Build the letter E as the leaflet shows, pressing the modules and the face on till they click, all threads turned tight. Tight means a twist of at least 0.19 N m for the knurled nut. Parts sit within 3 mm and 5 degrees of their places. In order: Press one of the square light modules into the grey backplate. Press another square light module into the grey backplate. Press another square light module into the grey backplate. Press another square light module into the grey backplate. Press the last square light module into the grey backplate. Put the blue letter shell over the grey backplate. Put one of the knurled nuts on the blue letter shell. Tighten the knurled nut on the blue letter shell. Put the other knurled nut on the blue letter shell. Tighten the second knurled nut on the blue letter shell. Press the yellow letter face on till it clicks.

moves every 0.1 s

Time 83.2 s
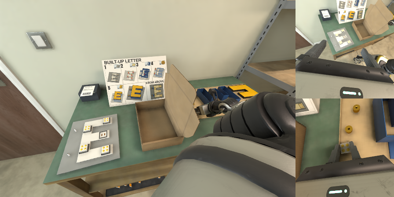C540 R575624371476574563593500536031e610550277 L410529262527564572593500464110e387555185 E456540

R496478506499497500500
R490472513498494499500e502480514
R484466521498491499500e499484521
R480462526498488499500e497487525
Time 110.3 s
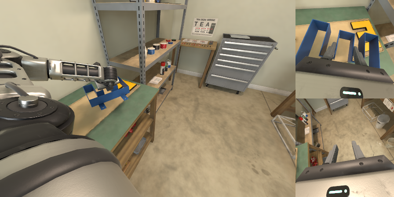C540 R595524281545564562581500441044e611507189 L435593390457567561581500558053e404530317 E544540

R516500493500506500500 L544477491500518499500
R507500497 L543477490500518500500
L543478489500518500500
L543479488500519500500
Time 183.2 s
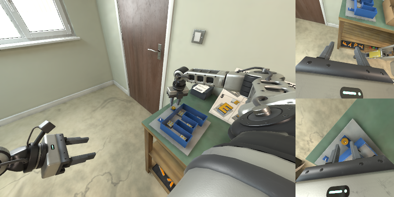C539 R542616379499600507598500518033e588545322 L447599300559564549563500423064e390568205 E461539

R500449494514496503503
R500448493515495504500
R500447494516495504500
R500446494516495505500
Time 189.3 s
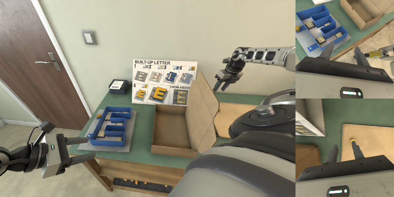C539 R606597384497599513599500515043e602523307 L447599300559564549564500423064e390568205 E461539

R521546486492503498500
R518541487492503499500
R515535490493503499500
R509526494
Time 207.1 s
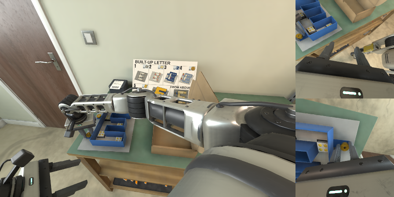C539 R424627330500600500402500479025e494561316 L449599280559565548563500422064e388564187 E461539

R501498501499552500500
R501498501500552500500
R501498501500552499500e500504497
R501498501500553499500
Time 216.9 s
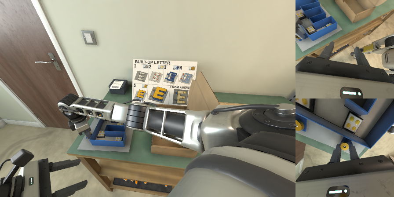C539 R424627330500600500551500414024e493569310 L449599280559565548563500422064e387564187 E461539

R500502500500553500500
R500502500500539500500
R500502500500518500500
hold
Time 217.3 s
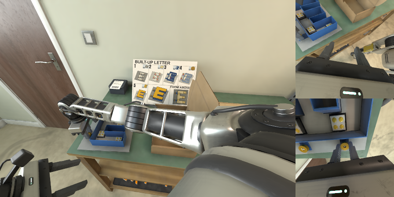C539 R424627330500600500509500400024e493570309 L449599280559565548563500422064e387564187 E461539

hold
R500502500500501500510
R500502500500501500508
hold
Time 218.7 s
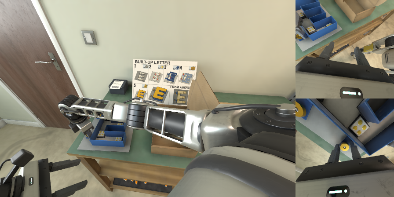C539 R424628330500600500585500447032e493568311 L449599280559565548563500422064e387564187 E461539

R500500501500448500500
R500500500500448500500
R500500500500448500500
R500499500500448500500
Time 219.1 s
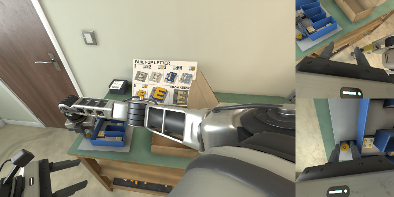C539 R424628330500600500597500523032e493567312 L449599280559565548563500422064e388564187 E461539

R500500500500449500500
R499500500500448500500
R500500500500448500500
R500500500500448500500
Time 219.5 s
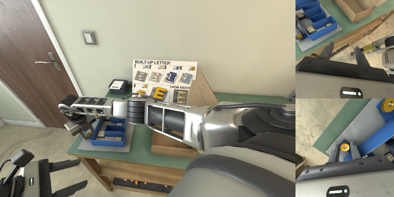C539 R424628330500600500553500585032e494565314 L449599280559565548563500422064e388564187 E461539

R500500500500448500500
R500500500500448500500
R500500500500448500500e500499501
R500500500500448500500
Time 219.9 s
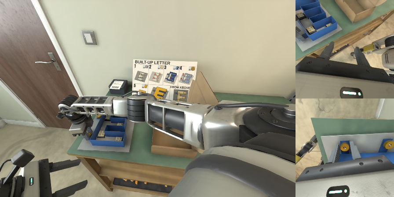C539 R424628330500600500477499597032e494563315 L449599280559565548563500422064e388564187 E461539

R500500500500448500500
R500500500500448500500
R500500500500449500500
R500500500500449499500
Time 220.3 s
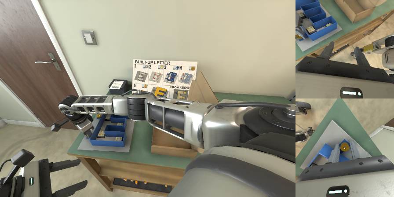C539 R424628330500600500415499553032e494562316 L449599280559565548563500422064e388564187 E461539

R500500500500448499500
R500500499500448500500
R500499500500448500500
R500499500499448500500
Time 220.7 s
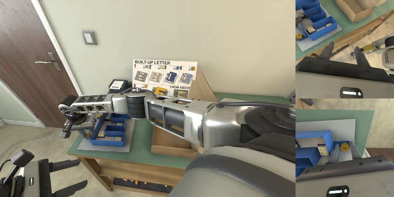C539 R424628330500600501402500478032e493560316 L449599280559565548563500422064e387564187 E461539

R500500500500448500500e499500501
R500501500500453500500
R500501500500472499500
R500500500500491500500
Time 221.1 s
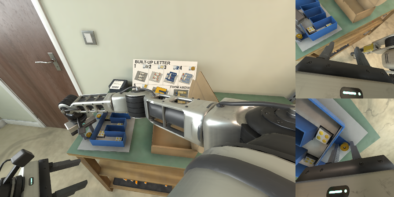C539 R423628330500600500434500425032e493559316 L449599280559565548563500422064e387564187 E461539

hold
R500500500500500500500
hold
hold
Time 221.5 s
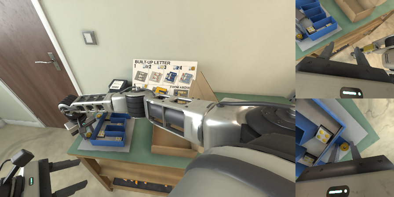C539 R423628330500600500435500424032e493559316 L449599280559565548563500422064e388564187 E461539

R500498501500500500468
R501497501500503500500
R501498500500521500500
R500499500500541500500
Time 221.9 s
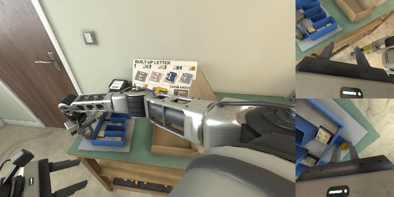C539 R424627330500600500426500433025e494559316 L449599280559565548563500422064e388564187 E461539

R500499500500551500500
R500499500500552500500
R500499500500552500500
R500499500500552500500
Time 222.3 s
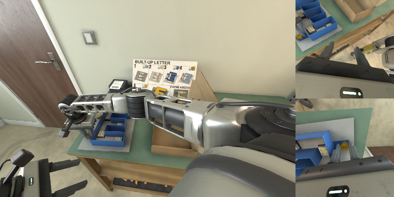C539 R424627330500600500400500493025e494560316 L449599280559565548563500422064e388564187 E461539

R500499500500552500500e500505497
R500499500500552500500
R500499500500552500500
R500499500500552500500
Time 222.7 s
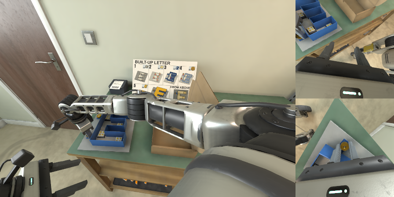C539 R424628330500600500432500573025e494562315 L449599280559565548563500422064e388564187 E461539

R500499500500552500500
R499499500500552500500
R499499500500552500500
R499499500500552500500
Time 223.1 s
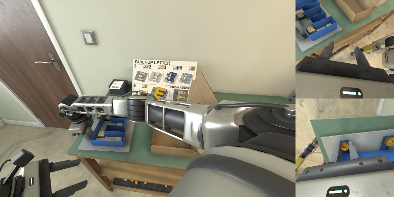C539 R424628330500600500503500600025e493563314 L449599280559565548563500422064e387564187 E461539

R499499500500552500500
R499499501500552500500e500506496
R499499501500552500500
R500499501501552500500
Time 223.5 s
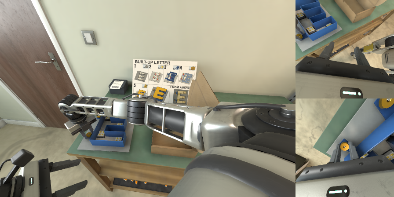C539 R424627330500600499573500568025e493565313 L449599280559565548563500422064e387564187 E461539

R500499501501552500500
R500499501501552500500
R500499501500552500500
R500499501500552500500
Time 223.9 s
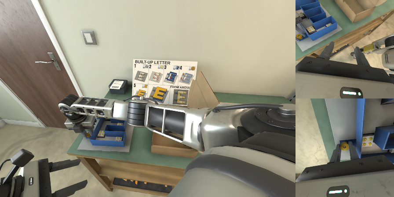C539 R424627330500600500600500507025e494567312 L449599280559565548563500422064e388564187 E461539

R500499501500552499500
R500499501500552499500
R500499501501552499500
R501499501501552499500e499505494
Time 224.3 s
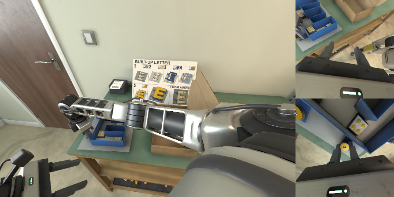C539 R424627330500600500569500427025e493568311 L449599280559565548563500422064e387564187 E461539

R501499501500552500500
R501499501500549500500
R501499500500531500500
hold
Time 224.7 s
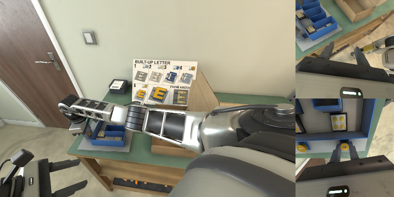C539 R424628330500600500510500401025e493570309 L449599280559565548563500422064e388564187 E461539

hold
hold
R501499500500500500510
R501499500500500500508
hold
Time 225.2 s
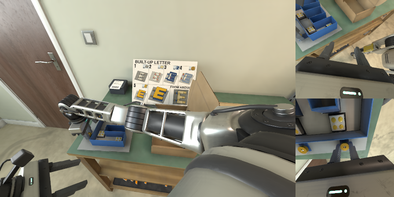C539 R424628330500600500508500400025e493570309 L449599280559565548563500422064e388564187 E461539

hold
hold
hold
hold
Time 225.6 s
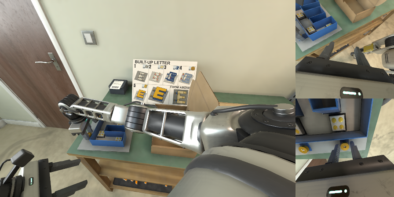C539 R424627330500600500508500400033e493570309 L449599280559565548563500422064e387564187 E461539

hold
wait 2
R501500500501488499500
R501500500501467499500
R500499500500453500500
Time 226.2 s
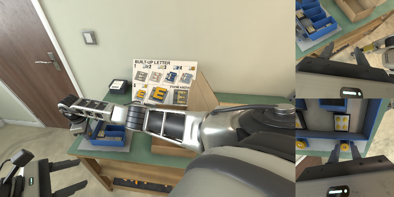C539 R424627330501600501531500405033e493569309 L449599280559565548563500422064e388564187 E461539

R499499500499449500500
R499500500499448500500
R500500500500448500500
R500500500500448500500
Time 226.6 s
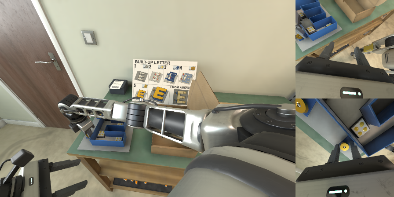C539 R424627330500600500589500454033e493567312 L449599280559565548563500422064e388564187 E461539

R500499500500448500500
R500500500500448500500e501499501
R500500500499448500500
R500500499499448500500
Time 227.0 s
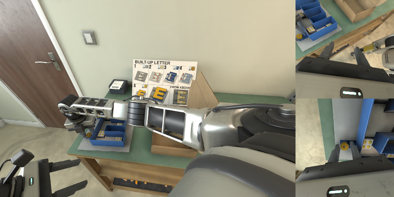C539 R424627330500600500598500521033e493566312 L449599280559565548563500422064e388564187 E461539

R500500500500448500500
R500500500500448500500
R500500501500448500500
R500500501500448500500
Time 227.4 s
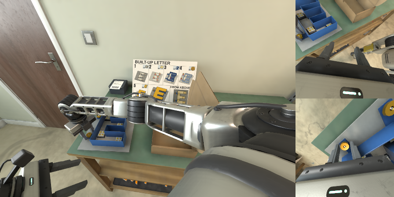C539 R424627330500600500554500584033e494564314 L449599280559565548563500422064e388564187 E461539

R500500500500448500500
R500500500500448500500
R500500500499448500500
R500500500499449500500
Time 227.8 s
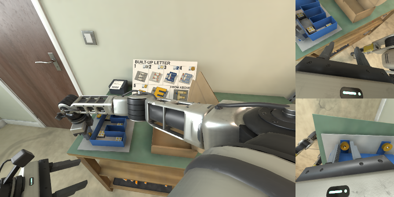C539 R424627330500600500469500595033e494562315 L449599280559565548563500422064e388564187 E461539

R500500500500449500500
R500500500500448500500e500500500
R500500500500448500500
R500500499500448500500
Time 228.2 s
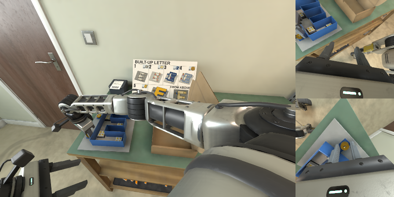C539 R424628330500600500411500546033e494562316 L449599280559565548563500422064e388564187 E461539

R500499500500448500500
R500500500500448499500
R500500501500448499500
R500500500499448500500
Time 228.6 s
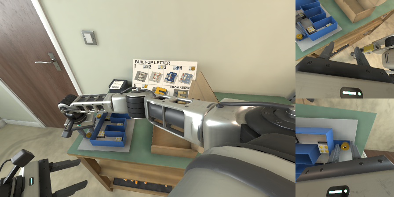C539 R424627330501600500405501470033e493560316 L449599280559565548563500422064e388564187 E461539

R500500500499448500500
R500500500500460500500
R500500500500480500500
hold
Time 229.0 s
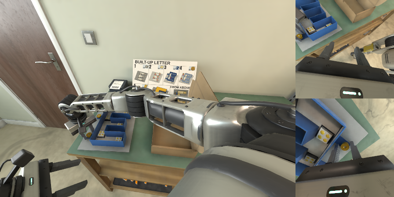C539 R424627330500600500436500423033e493559317 L449599280559565548563500422064e388564187 E461539

R500500500
hold
R499500500500501500467
R499500500
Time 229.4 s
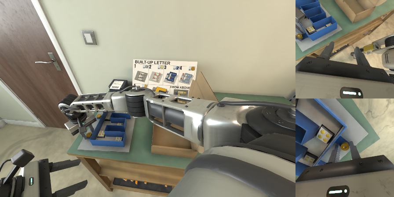C539 R424627330500600500436500423024e493559316 L449599280559565548563500422064e388564187 E461539

R499500500501513500500
R499500500501533500500
R499500500500547501500
R499500500500552501500e502506499
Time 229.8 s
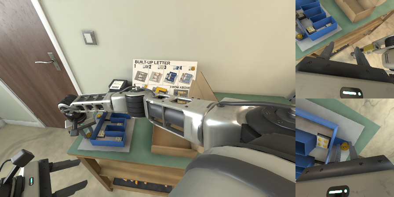C539 R424627330500600500410500457024e493559316 L449599280559565548563500422064e387564187 E461539

R499500500500552501500
R499500500500552501500
R500500500500552500500
R500500500500552500500
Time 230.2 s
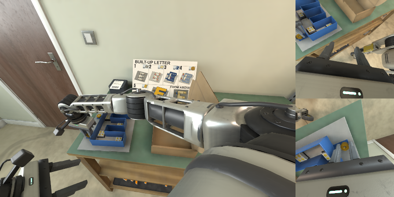C539 R424627330500600500403500524024e493561316 L449599280559565548563500422064e387564187 E461539

R500500500501552500500
R500500500501552500500
R500500500500552501500
R500500500500552501500
